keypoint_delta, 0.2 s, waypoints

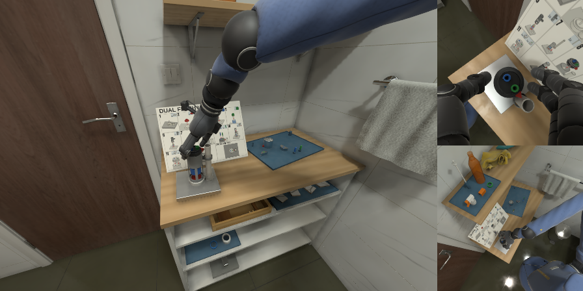R -93 277 452, -39 87 31, 44 -12 89, 69, tips 0 -46 177, 15 47 178, -15 44 178. Base. Head 16 31. Camera 460, 0 51 86, 100 0 0

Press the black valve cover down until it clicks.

R500501499501499506499500498t500501500i500497500m500499500 B500500500
